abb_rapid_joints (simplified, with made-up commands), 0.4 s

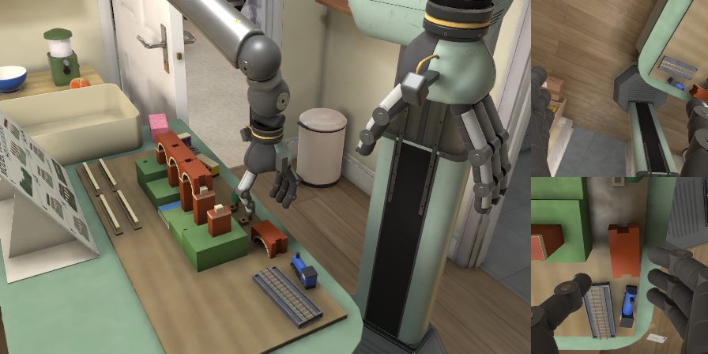R joints 81 30 -112 117 -69 -18 10, 381 -120 129, -1 0 -100, -97 26 0, 54, tips 0 -37 145, 23 35 147, 0 35 146, -23 35 147. L joints 134 32 -131 95 -72 34 -126, 563 255 444, 0 0 -100, 0 -100 0, 126, tips 0 76 145, 23 -74 147, 0 -74 147, -23 -74 147. Torso joints 885. Base. Camera 1055 432 729, -66 -54 -53, -65 76 2
T_ROB_R: MoveAbsJ [81.5,29.8,-112.1,116.6,-69.5,-18.1,10.1], v10, fine, tool0;
T_ROB_R: g_MoveTo 54.0;
T_ROB_R: Set_thumb [0.0,-36.6,144.5];
T_ROB_R: Set_index [23.0,34.8,146.5];
T_ROB_R: Set_middle [0.0,35.1,146.5];
T_ROB_R: Set_ring [-23.0,34.5,146.5];
T_ROB_L: MoveAbsJ [133.6,32.4,-131.5,94.8,-72.3,34.1,-125.6], v10, fine, tool0;
T_ROB_L: g_MoveTo 126.1;
T_ROB_L: Set_thumb [0.0,75.7,144.9];
T_ROB_L: Set_index [23.0,-74.1,146.5];
T_ROB_L: Set_middle [0.0,-74.1,146.5];
T_ROB_L: Set_ring [-23.0,-74.1,146.5];
Set_torso [885.4];
Set_base [0.0,0.0,0.0];

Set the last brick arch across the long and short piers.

T_ROB_R: MoveAbsJ [76.3,25.8,-114.3,110.4,-65.4,-22.1,7.3], v150, fine, tool0;
T_ROB_R: g_MoveTo 54.8;
T_ROB_R: Set_thumb [0.0,-36.8,144.6];
T_ROB_R: Set_index [23.0,35.6,146.6];
T_ROB_R: Set_middle [0.0,35.5,146.5];
T_ROB_R: Set_ring [-23.0,35.5,146.5];
Set_base [0.2,-0.1,0.0];
